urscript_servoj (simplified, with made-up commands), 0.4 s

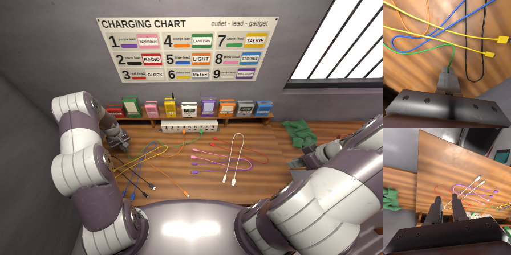R joints 56 -2 45 96 26 45 -104, 296 -418 1028, 23 21 -95, -48 87 7, 26. L joints 24 42 26 84 1 29 12, 453 359 880, 1 -1 -100, -60 80 -1, 3. Torso joints 754. Base. Head 0 52. Camera 17 0 1623, 61 0 -79, 0 -100 0
right: servoj([0.9838, -0.0278, 0.7929, 1.6812, 0.4481, 0.7910, -1.8118])
right: rq_move(185)
left: servoj([0.4135, 0.7270, 0.4522, 1.4576, 0.0161, 0.5007, 0.2123])
left: rq_move(248)
set_torso([0.754])
set_base([0.000, 0.000, 0.0000])
set_head([-0.0019, 0.9078])

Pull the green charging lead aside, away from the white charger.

right: servoj([0.9832, -0.0278, 0.7928, 1.6812, 0.4476, 0.7906, -1.8109])
left: servoj([0.4778, 0.8207, 0.4132, 1.3515, 0.0057, 0.5489, 0.4516])
left: rq_move(255)
set_base([0.000, 0.000, 0.0001])
